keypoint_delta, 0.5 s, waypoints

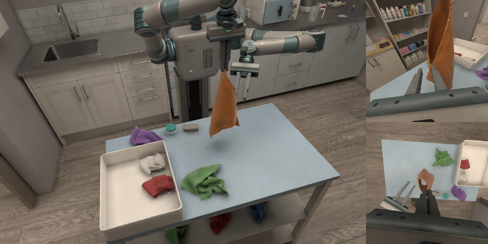R 128 455 827, 0 100 0, -99 0 -17, 4. L 213 631 874, -27 47 -84, -95 0 30, 30. Base. Camera 1761, -5 66 75, 100 7 0

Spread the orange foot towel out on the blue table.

R500500500504500500495500499 L489523467 B500500500
